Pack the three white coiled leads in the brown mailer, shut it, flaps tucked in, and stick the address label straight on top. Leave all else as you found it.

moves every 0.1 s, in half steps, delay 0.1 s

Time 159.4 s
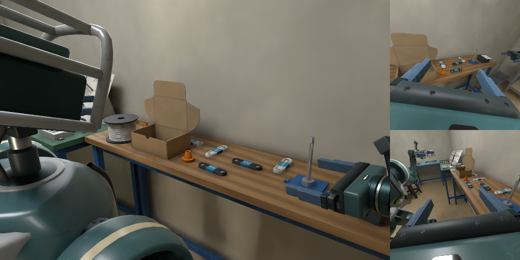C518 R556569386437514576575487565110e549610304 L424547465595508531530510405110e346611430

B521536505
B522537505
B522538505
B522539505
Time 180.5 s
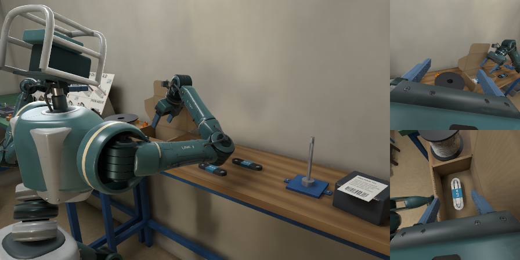C518 R465584530456581538565500576078e517583457 L384547560592508538538510408110e309611519

R565512422498524501500
R583520441498526504500
R594528460497528507500
R600532478497526507500
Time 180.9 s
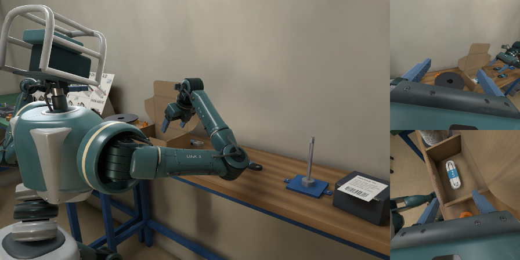C518 R479586515461581544577502564078e526586439 L384547560592508538538510408110e309611519

R597534505
R590536529500500503500
R571536558501488502500
R556536578501482502500
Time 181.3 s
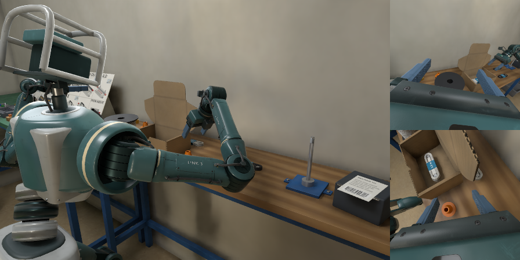C518 R499594518462580547581505558078e528590429 L384547560592508538538510408110e309611519

R544534586500478500500
R537532586500476500500
R514518586502474499500
R491502580500476497500
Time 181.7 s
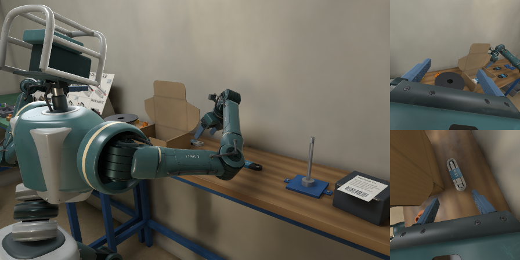C518 R508600535453579539570506571078e523588444 L384547560592508539538510408110e309611519

R475486572499480496500
R470480558499486496500
R478484535499492496500
R492494513
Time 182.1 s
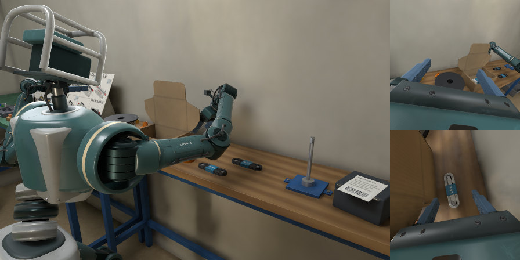C518 R503598549449580532560506580078e515580461 L384547560592508539538510408110e309611519

hold
hold
R489522508
R476544515501498502500
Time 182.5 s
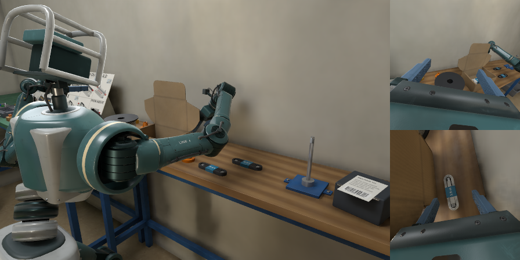C518 R503598550450580532560505580078e513578463 L384547560592508538538510408110e309611519

R470558519
R473554517500498500500
R479546512
R489534508
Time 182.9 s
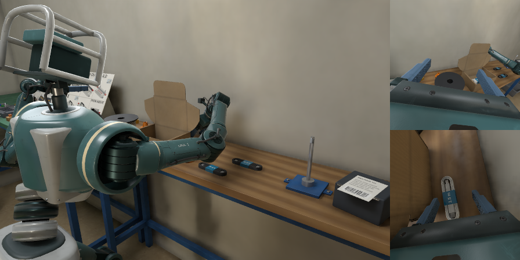C518 R497609553449580531559505581078e511583465 L384547560592508538538510408110e309611519

R493518505
R498506501
hold
R500500500500500500460
R500500500500500500460
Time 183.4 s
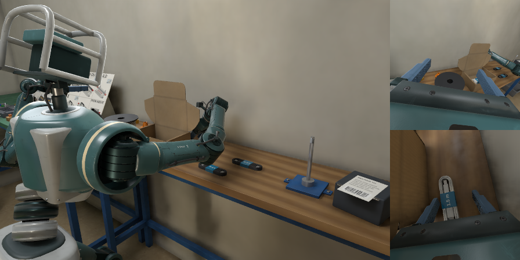C518 R496613554449580531559505581078e510586465 L384547560592508538538510408110e309611519

R500500500500500500460
R500500500500500500460
R500500500500500500460
R500500500500500500460
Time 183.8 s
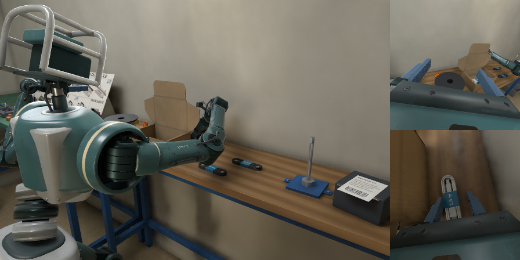C518 R496613554449580531559505581050e510586465 L384547560592508538538510408110e309611519

R500500500500500500460
hold
hold
hold
R510478493500502500500
